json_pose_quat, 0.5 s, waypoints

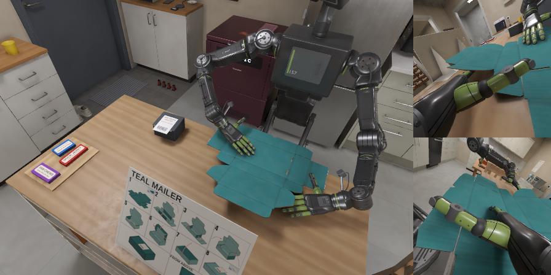R 374 -170 826, -16 16 -97, 25 96 12, 96, tips 123 19 41, 27 143 97, 3 157 97, -19 148 92, -39 125 83. L 567 183 836, -1 -40 -92, -53 78 -33, 96, tips 123 -19 41, 26 -144 96, 4 -154 102, -18 -145 98, -38 -123 85. Base. Camera 1169 67 1702, -62 -32 -71, -48 87 3
{"right": {"position": [0.374, -0.170, 0.826], "rotation": [0.089, -0.120, -0.986, -0.070], "gripper": 0.096, "thumb": [0.123, 0.019, 0.041], "index": [0.027, 0.143, 0.097], "middle": [0.003, 0.157, 0.097], "ring": [-0.019, 0.148, 0.092], "little": [-0.039, 0.125, 0.083]}, "left": {"position": [0.567, 0.183, 0.836], "rotation": [0.062, 0.271, -0.941, 0.193], "gripper": 0.096, "thumb": [0.123, -0.019, 0.041], "index": [0.026, -0.144, 0.096], "middle": [0.004, -0.154, 0.102], "ring": [-0.018, -0.145, 0.098], "little": [-0.038, -0.123, 0.085]}, "base": [0.000, 0.000, 0.000]}

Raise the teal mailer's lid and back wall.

{"right": {"position": [0.372, -0.177, 0.817], "rotation": [0.099, -0.129, -0.986, -0.047], "middle": [0.003, 0.142, 0.113], "ring": [-0.019, 0.134, 0.107], "little": [-0.039, 0.125, 0.082]}, "left": {"position": [0.567, 0.182, 0.837], "rotation": [0.061, 0.270, -0.941, 0.194], "thumb": [0.124, -0.019, 0.041], "index": [0.028, -0.145, 0.094], "middle": [0.004, -0.153, 0.102], "ring": [-0.018, -0.144, 0.098], "little": [-0.038, -0.124, 0.085]}}
